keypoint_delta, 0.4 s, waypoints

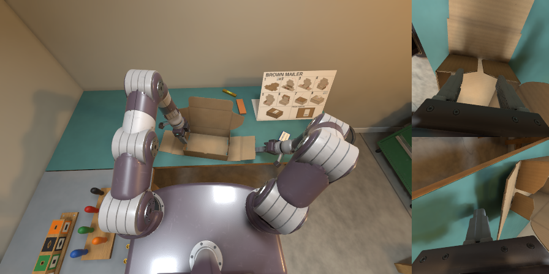R 294 829 399, -58 77 28, -80 -59 -4, 0. L -113 780 462, 21 98 1, 14 -4 99, 65. Base. Head -2 60. Camera 1626, 0 86 51, 100 0 0

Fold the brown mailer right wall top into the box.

R450443508500501501500501501 L499508499502501500500498492 B500500500 E500499
